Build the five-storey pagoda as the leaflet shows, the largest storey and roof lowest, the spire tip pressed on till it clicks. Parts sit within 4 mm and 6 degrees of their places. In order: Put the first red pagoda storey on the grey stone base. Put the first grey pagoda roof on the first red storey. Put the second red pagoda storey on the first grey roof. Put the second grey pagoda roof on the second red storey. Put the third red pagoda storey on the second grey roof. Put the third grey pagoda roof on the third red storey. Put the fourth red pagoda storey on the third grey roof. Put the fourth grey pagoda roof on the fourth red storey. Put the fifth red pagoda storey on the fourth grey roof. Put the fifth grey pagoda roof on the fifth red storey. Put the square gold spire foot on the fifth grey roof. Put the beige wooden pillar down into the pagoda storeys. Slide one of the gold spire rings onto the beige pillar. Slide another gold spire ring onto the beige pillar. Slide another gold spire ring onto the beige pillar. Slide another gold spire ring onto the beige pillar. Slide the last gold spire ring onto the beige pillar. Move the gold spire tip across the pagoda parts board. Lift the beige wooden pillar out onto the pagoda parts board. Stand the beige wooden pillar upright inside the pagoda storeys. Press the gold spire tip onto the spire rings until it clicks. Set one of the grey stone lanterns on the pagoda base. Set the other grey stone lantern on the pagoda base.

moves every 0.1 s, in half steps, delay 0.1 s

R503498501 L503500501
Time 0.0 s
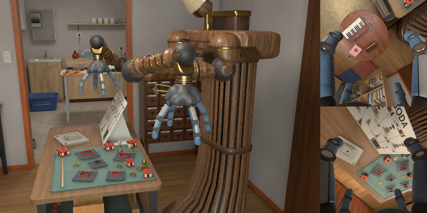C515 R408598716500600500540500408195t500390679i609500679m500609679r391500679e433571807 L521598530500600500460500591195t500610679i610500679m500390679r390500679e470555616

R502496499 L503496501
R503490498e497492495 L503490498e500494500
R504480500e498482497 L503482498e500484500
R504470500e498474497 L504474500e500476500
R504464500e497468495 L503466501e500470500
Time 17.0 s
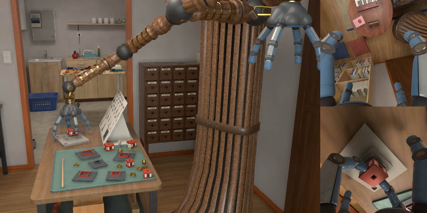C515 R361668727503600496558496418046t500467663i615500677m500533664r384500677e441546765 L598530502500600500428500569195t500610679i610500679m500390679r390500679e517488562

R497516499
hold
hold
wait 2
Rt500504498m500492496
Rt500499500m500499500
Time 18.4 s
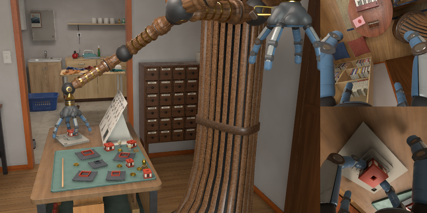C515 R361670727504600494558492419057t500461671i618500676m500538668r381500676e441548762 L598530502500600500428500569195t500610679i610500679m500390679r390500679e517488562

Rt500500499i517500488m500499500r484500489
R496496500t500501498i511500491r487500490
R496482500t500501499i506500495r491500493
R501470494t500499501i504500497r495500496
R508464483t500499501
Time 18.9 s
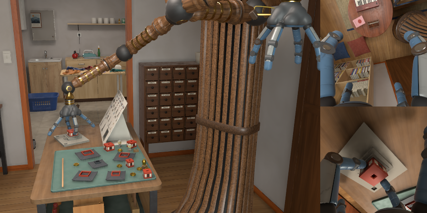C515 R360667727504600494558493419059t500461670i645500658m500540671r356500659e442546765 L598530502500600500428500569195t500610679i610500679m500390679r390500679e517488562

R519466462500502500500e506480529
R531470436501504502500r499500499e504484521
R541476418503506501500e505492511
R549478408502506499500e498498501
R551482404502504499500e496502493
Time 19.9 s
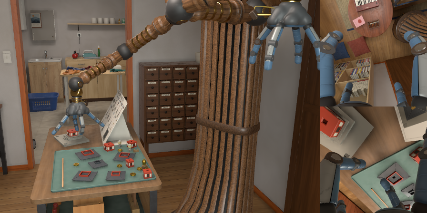C515 R383655688501600498551497414060t500460671i646500658m500540671r355500659e441546765 L598530502500600500428500569195t500610679i610500679m500390679r390500679e517488562

R548526418500504500500e494528457
R542526428501504502500e495526458
R535524443
R526522455500502500500
R518520468500502500500
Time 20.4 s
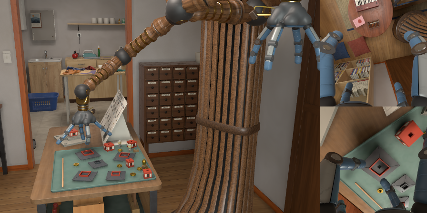C515 R396661667500600499547499412060t500460671i646500658m500540671r355500659e440553753 L598530502500600500428500569195t500610679i610500679m500390679r390500679e517488562

R510518482
R505512492
R501506497
hold
hold
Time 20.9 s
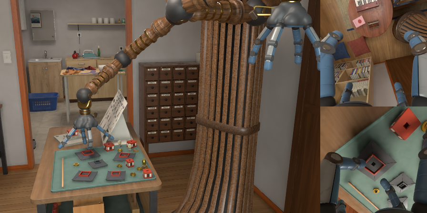C515 R399665661500600500547500412060t500460671i646500658m500540671r355500659e440556749 L598530502500600500428500569195t500610679i610500679m500390679r390500679e517488562

hold
R497518502500502500500t500504495m500496495
R497534502t500504498m500497499r499500499
R498544501500502500500t500506497i497500502m500492497r502500501
R498546501t500501498i500500499m500499498r498500498
R498536501t500500501i500500499m500497498r498500498
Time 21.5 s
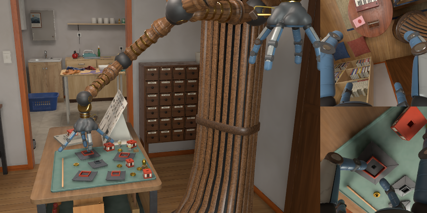C515 R399670662500600500545499411051t500465668i645500659m500536669r357500660e441559747 L598530502500600500428500569195t500610679i610500679m500390679r390500679e517488562

R498524501501500502500t500497502i503500498m500502499r495500495
R497514502t500499500m500501500r496500496
Rt500500497m500504501r497500497
Rm500504503r497500497
Rm499505504r497500497
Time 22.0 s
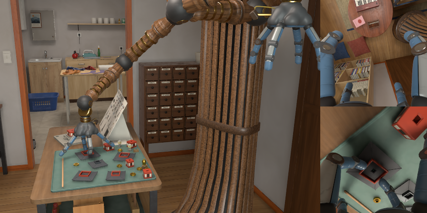C515 R399675661500600500545500411050t500464667i646500657m500533663r359500662e442561745 L598530502500600500428500569195t500610679i610500679m500390679r390500679e517488562

Rt500500501m499506506r497500497
Rt500498503m499508508r497500497
Rm499509509r497500497
Rm499510509
Rm499511509r495500496
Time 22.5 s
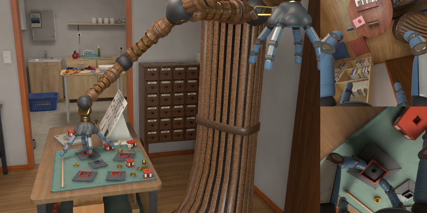C515 R399675662500600499545499411052t500462668i646500658m500534665r363500665e442560745 L598530502500600500428500569195t500610679i610500679m500390679r390500679e517488563

Rm499512509r494500495
Rm499513509r495500496
Rm498514509r495500496
Rm498514509r495500496
Rm498515509r495500496
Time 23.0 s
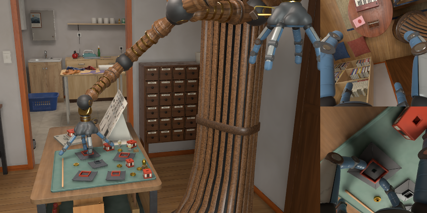C515 R399674662500600499545499411053t500462668i646500658m500535666r358500661e442560746 L598530502500600500428500569195t500610679i610500679m500390679r390500679e517488563

Rm498516510
hold
Rm498517510r498500498
Rt500502498m499506502r498500498
Rt500506494m499499497
Rm499498496
Rm500496498r498500498
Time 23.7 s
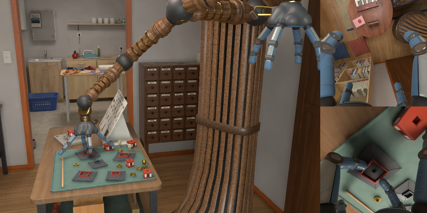C515 R399675662500600499545499411049t500465666i646500658m500534665r356500660e442561745 L598530502500600500428500569195t500610679i610500679m500390679r390500679e517488563

Rt500498502m500495500
Rt500497503
Rm500496501
Rm500496501
Rm500496501
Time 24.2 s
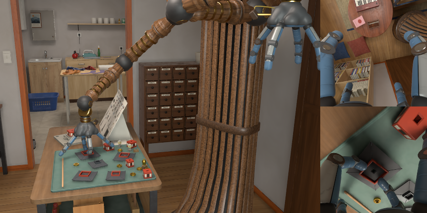C515 R399675661500600500545500411045t500464666i646500658m500528662r357500660e442561745 L598530502500600500428500569195t500610679i610500679m500390679r390500679e517488563

Rm500496501
R498504504m500496501
R498492504m500496501
R497476502m500496501
R497462499m500495500
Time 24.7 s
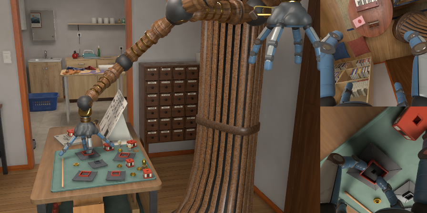C515 R399675662500600500545500411038t500464666i646500658m500522663r357500660e442560745 L598530502500600500428500569195t500610679i610500679m500390679r390500679e517488563

R498458501m500495500e488478515
R498468501m500495500
R497480499m500495500
Rm500495500
R498500501m500495500
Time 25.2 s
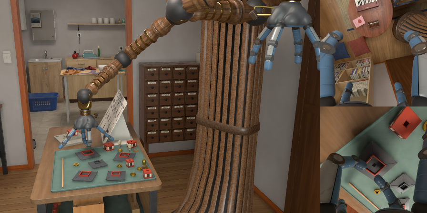C515 R399665662499600500545501411031t500464666i645500658m500515663r357500660e440556749 L598530502500600500428500569195t500610679i610500679m500390679r390500679e517488562

Rm500495500
Rm500494499
Rt500503497m500498498
Rt500506495i498500501m500496496r499500499
Rt500506497i500500499m500498500r497500497
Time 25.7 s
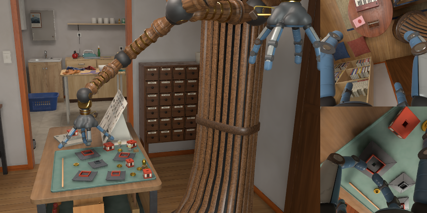C515 R399665662499600500545500411023t500465665i645500658m500507662r357500660e440556749 L598530502500600500428500569195t500610679i610500679m500390679r390500679e517488562

Rm500499502
hold
Rt500504501
Rt500505501
Rt500505500
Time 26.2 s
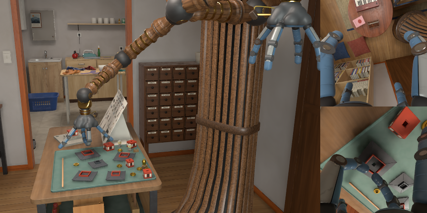C515 R399665662500600500545500411013t500474663i640500662m500506663r358500661e440556749 L598530502500600500428500569195t500610679i610500679m500390679r390500679e517488562

Rt500505500
Rt500505500
Rt500505500
Rt500505500
Rt500505500
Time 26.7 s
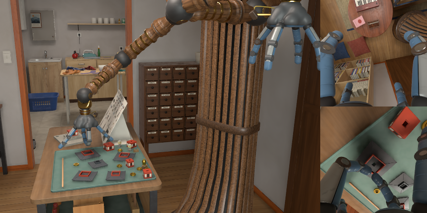C515 R399665662500600500545500411005t500481663i640500662m500506663r358500661e440556749 L598530502500600500428500569195t500610679i610500679m500390679r390500679e517488562

R497498499t500500499i503500498m500512500r495500496
R497488499500502500500t500493500m500518500
R498486501500508500500t500487500i505500496m500521500r497500497
R497494502499516498500t500484502i504500496m500520502
R498502501499522498500t500488503m500514503
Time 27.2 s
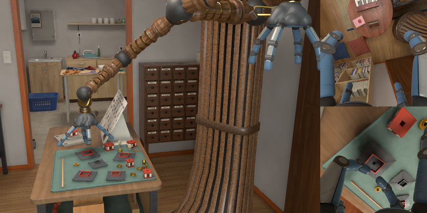C515 R399662662499600500541500409031t500474663i644500659m500525663r354500657e440556750 L598530502500600500428500569195t500610679i610500679m500390679r390500679e517488562

R500504500500528500500i503500497
R497504499500534500500
R497504499500536500500
R498504501500536500500
R498502501500536500500
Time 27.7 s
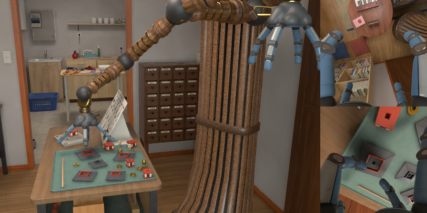C515 R399662662500600500512500401051t500464666i644500660m500535665r354500657e444560750 L598530502500600500428500569195t500610679i610500679m500390679r390500679e517488562

R498504501500534500500e511512495
R498504501500534500500
R497502499500536500500
R497504499500536500500
R498504501500534500500
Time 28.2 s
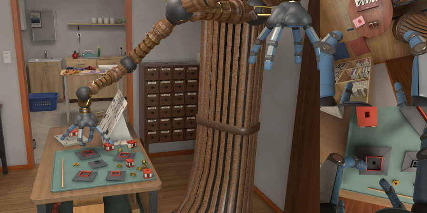C515 R399662662500600500477500403051t500464666i644500660m500535665r354500657e448564749 L598530502500600500428500569195t500610679i610500679m500390679r390500679e517488562

R498504501500534500500
R498504501500536500500
R498502501500536500500
R498504501500536500500e512514493
R497504499500536500500
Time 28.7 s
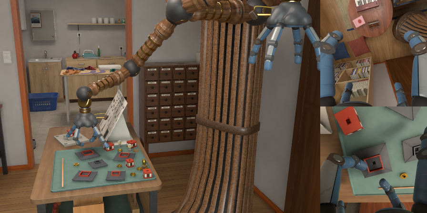C515 R399663662500600500443500418051t500464666i644500660m500535665r354500657e454570747 L598530502500600500428500569195t500610679i610500679m500390679r390500679e517488563

R497504499500534500500
R498502501500532500500
R498502501500530500500
R497504499500526500500
R498506501500522500500
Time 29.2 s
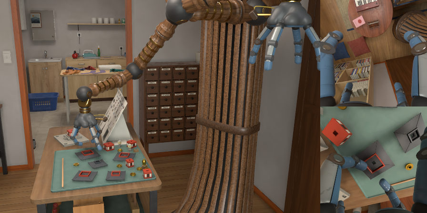C515 R399663662500600499422500437051t500464666i644500660m500535665r354500657e458574745 L598530502500600500428500569195t500610679i610500679m500390679r390500679e517488563

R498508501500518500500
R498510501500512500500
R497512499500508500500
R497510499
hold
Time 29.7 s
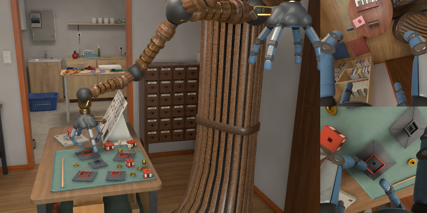C515 R399664662500600499414500448051t500464666i644500660m500535665r354500657e460576744 L598530502500600500428500569195t500610679i610500679m500390679r390500679e517488563

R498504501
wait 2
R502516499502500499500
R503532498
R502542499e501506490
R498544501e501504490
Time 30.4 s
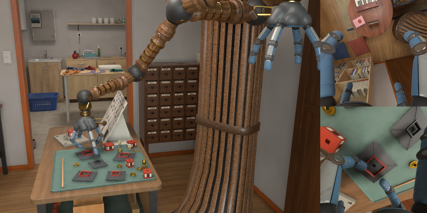C515 R399668662500600500414500448051t500464666i644500660m500535665r354500657e461577742 L598530502500600500428500569195t500610679i610500679m500390679r390500679e517488563

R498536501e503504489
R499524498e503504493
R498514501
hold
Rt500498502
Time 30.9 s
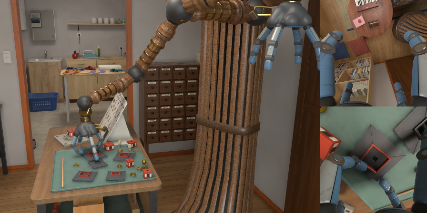C515 R400675662501600500414501448050t500466664i644500660m500535665r354500657e461578740 L598530502500600500428500569195t500610679i610500679m500390679r390500679e517488563

Rt500498502
R496506500
R497494499t500497502
R500480500t500497502
R508466497500498500500t500499501
R520462494500492500500
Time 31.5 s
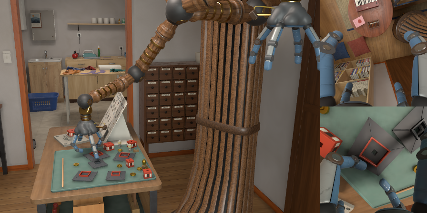C515 R400672662500600500415500448053t500463665i644500660m500535665r354500657e461578741 L598530502500600500428500569195t500610679i610500679m500390679r390500679e517488563

R531470490500488500500t500501500
R534482490500488500500
R528490492499490498500
R517496494501494497500
R507500496
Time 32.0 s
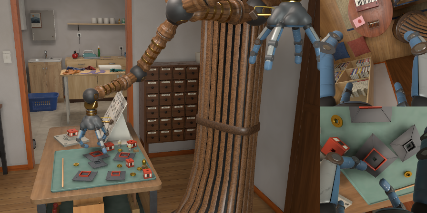C515 R408665659500600500420500440052t500464666i644500660m500535665r354500657e464578745 L598530502500600500428500569195t500610679i610500679m500390679r390500679e517488563

hold
R498502501500500500500
hold
hold
R500494500
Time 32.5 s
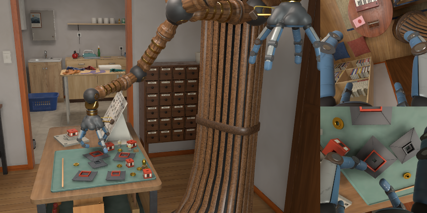C515 R409665659500600500420500440052t500464666i644500660m500535665r354500657e464578745 L598530502500600500428500569195t500610679i610500679m500390679r390500679e517488563

R502488499500498500500
R511496498500494500500e497496507
R517506497500492500500
R512512497
R503514498499498498500
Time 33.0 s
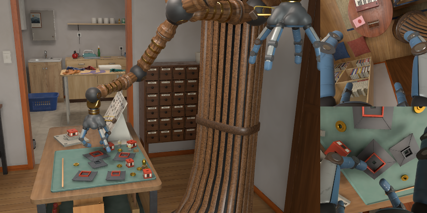C515 R412663658500600500423500436052t500464666i644500660m500535665r354500657e464578746 L598530502500600500428500569195t500610679i610500679m500390679r390500679e517488563

R500510500
hold
hold
R498518501
R498534501
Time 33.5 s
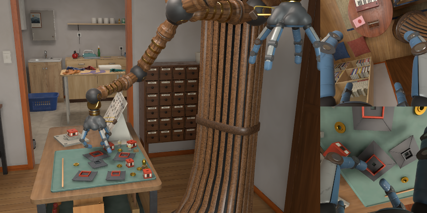C515 R412665658500600500423500436052t500464666i644500660m500535665r354500657e464578746 L598530502500600500428500569195t500610679i610500679m500390679r390500679e517488563

R497544499
R497544499499500503500
R500536500
R500526500500500500500
hold
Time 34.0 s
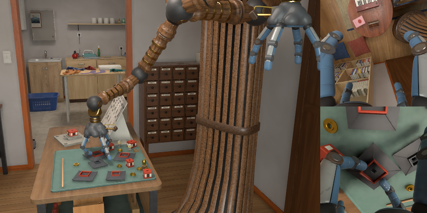C515 R412675658499600500423499436052t500464666i644500660m500535665r354500657e466580744 L598530502500600500428500569195t500610679i610500679m500390679r390500679e517488563

R498506501
hold
Rm500500501
Rt500502498i502500498
Rt500505497m500499500
Rm500499500
Rt500499501m500497499
Rt500500501i501500499m500494497r504500503
Rt500501500i498500502m500493497r507500506
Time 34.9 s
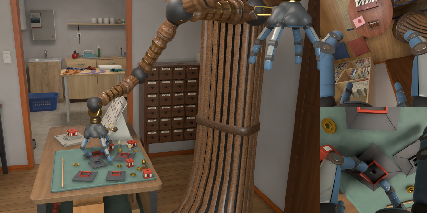C515 R412676658500600500423500436050t500466664i643500661m500536666r354500657e466580743 L598530502500600500428500569195t500610679i610500679m500390679r390500679e517488563

R498502501t500502499i497500503r508500506
R498490501t500503499i497500503m500495498r507500506
R498474501i497500502m500496498r508500505
R496462500t500503498i497500502r507500505
R496458500t500504498i498500502m500496498r508500505e490488514
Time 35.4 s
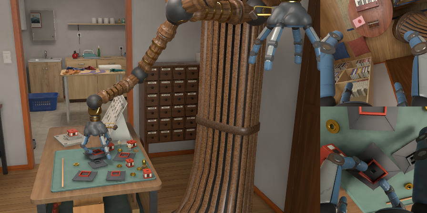C515 R412671658500600500423499436047t500466665i636500666m500533665r366500667e466580744 L598530502500600500428500569195t500610679i610500679m500390679r390500679e517488563

R498468501t500504497i499500500m500495497r507500504
R498480501t500505497i499500501m500493496r508500505
R497492499i496500503r508500504
Ri493500505r507500504
Ri496500502r507500504
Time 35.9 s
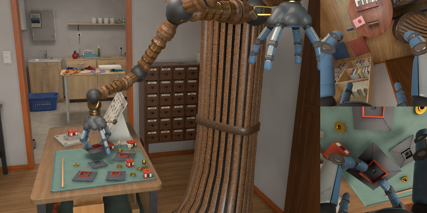C515 R412665658500600500423500436047t500467664i631500669m500534665r378500674e464578747 L598530502500600500428500569195t500610679i610500679m500390679r390500679e517488563

Ri499500500r505500503
R498500501
R497492502i495500502r502500501
R493484507i493500504
R483484522i493500504
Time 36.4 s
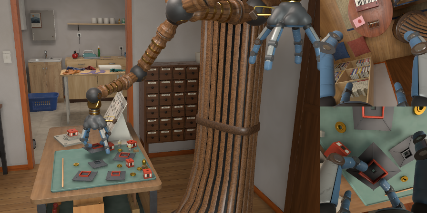C515 R412663658500600500423499436047t500467664i625500673m500534665r384500677e464578747 L598530502500600500428500569195t500610679i610500679m500390679r390500679e517488563

R471490540i493500503
R455494556500502500500
R443496571
R438496579500502500500i498500501e493476538
R436496583500504500500e490474537
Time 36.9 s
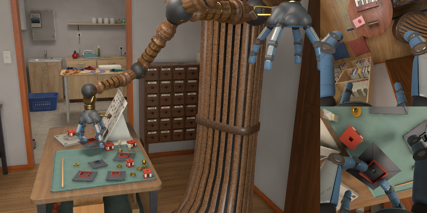C515 R401660673499600500422499437047t500467664i617500676m500534665r384500677e464575753 L598530502500600500428500569195t500610679i610500679m500390679r390500679e517488563

R435496585e491476534
R437496584501502502500e491478531
R434496584501502502500e491476527
R434496584501504502500e489476524
R434496584e486474523
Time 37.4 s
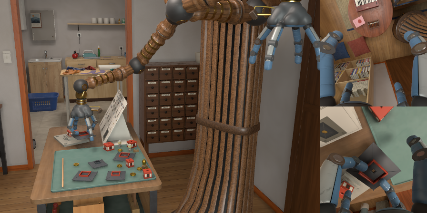C515 R384658696499600500421499439047t500467664i615500677m500534665r384500677e461568762 L598530502500600500428500569195t500610679i610500679m500390679r390500679e517488562

R436496583
R438494579500502500500
R441496575501504502500
R447500566m500494497
R455502556e483480506
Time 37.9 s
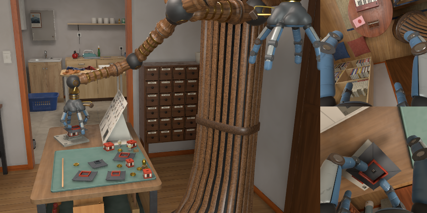C515 R367656719498600500419499441047t500467664i615500677m500534665r384500677e455560767 L598530502500600500428500569195t500610679i610500679m500390679r390500679e517488562

R465506546501502502500e484482505
R472512534
R482516521
R489514509
R495510503
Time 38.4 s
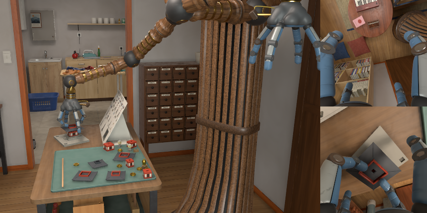C515 R361658727498600500419498442047t500467664i615500677m500534665r384500677e452558767 L598530502500600500428500569195t500610679i610500679m500390679r390500679e517488562

R497506502
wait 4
R497504499
hold
hold
hold
R496510500
R494518499
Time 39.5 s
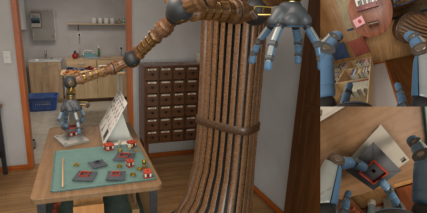C515 R361659728497600501419498442047t500467664i615500677m500534665r384500677e452558766 L598530502500600500428500569195t500610679i610500679m500390679r390500679e517488562

R496518498
R497514499
Rt500506496
R497508499
hold
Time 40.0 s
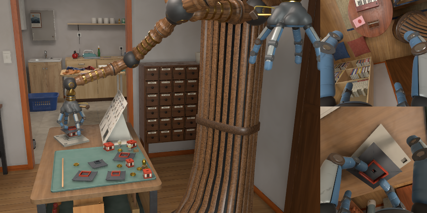C515 R360662727497600501419498442048t500467664i615500677m500534665r384500677e452558765 L598530502500600500428500569195t500610679i610500679m500390679r390500679e517488562

hold
R499500498503500501500
R499492498505500504500
R499490498506500506500
R498492501505500504500
R498496501
